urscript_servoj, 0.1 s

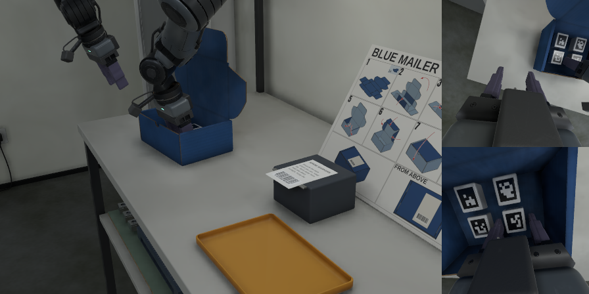R joints 38 9 -96 76 -40 -55 125, 334 29 27, 25 3 -97, 12 -99 0, 56. L joints 39 64 -112 129 5 -66 102, 242 245 150, 37 5 -93, 13 -99 0, 50. Torso joints 599. Base. Camera -128 -1113 511, 41 83 -38, 89 -46 -4
servoj([0.6621, 0.1636, -1.6790, 1.3183, -0.7020, -0.9573, 2.1897]) # right
rq_move(103) # right
servoj([0.6882, 1.1204, -1.9573, 2.2429, 0.0908, -1.1453, 1.7733]) # left
rq_move(118) # left
set_torso([0.599])
set_base([0.000, 0.000, 0.0000])

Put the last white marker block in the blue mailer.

rq_move(91) # right
